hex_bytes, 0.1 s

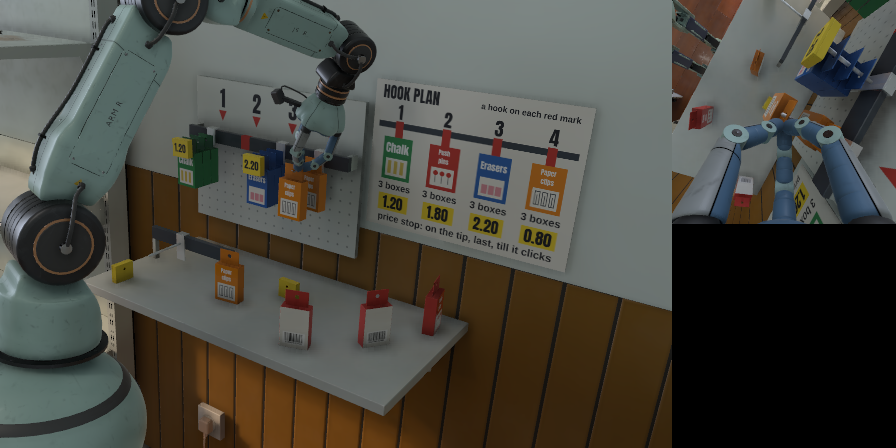R -46 331 1267, -31 92 23, 52 -4 85, 0, tips 0 -9 146, 6 4 145, -5 4 145. Base. Camera 626, 2 34 94, 100 -6 0

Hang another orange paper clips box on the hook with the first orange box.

8008907FC800800800FFF800800800800800800800800800800800800
